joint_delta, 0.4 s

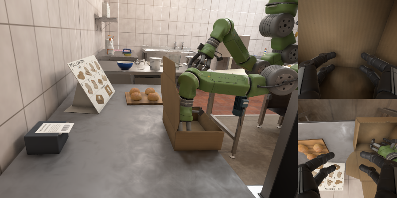R joints -1 -38 86 88 126 139 38, 480 -191 233, 47 0 -88, 1 100 1, 59, tips 18 -38 139, 18 38 138, -18 38 138, -18 -38 138. L joints -17 19 44 29 30 -103 -39, 612 46 -5, 11 0 -99, -4 100 0, 59, tips 18 40 142, 18 -35 142, -18 -40 143, -18 41 143. Torso joints 711. Base. Camera 846 730 404, -14 -93 -33, -99 13 5

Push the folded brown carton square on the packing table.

R513499490536519481495501t500500500i500501500m500500501r500499500 L501501509508488508503512t499502502i500489503m500499500r500500500 B500500500
